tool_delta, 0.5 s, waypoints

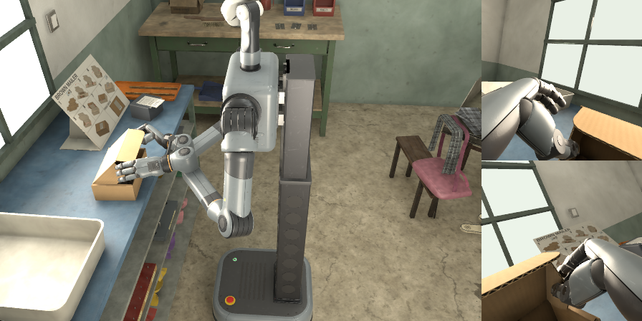R -467 1018 1476, -94 26 -23, -33 -42 84, 2, tips 19 37 123, 24 58 127, 6 53 124, -14 59 121. L -430 984 1242, -80 50 35, 57 41 72, 60, tips 17 -9 124, 27 -86 124, 6 -84 125, -16 -88 121. Base. Camera 1981, -1 61 79, 100 2 0

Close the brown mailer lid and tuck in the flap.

R499498501501499500498t500504499i499490497m500500500r500500500 L511486476476468507502t500501500i500501501m500499500r500501500 B500500500
